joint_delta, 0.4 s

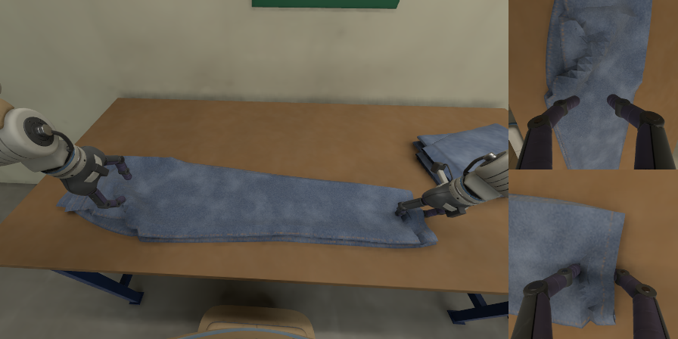R joints 101 64 -117 102 -58 -2 -142, 407 -403 816, 20 11 -97, 0 -99 -11, 30, tips 0 -26 146, 0 21 145. L joints 123 58 -117 133 -72 -8 -18, 377 335 921, 35 -1 -94, 94 0 35, 39, tips 0 28 146, 0 -27 147. Torso joints 453. Base. Head 3 49. Camera 102 5 1320, 66 4 -75, 6 -100 0

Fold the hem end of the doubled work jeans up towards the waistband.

R496499498498503499499470t500520493i500477492 L500500500500500500500499t500499500i500500500 B500500500
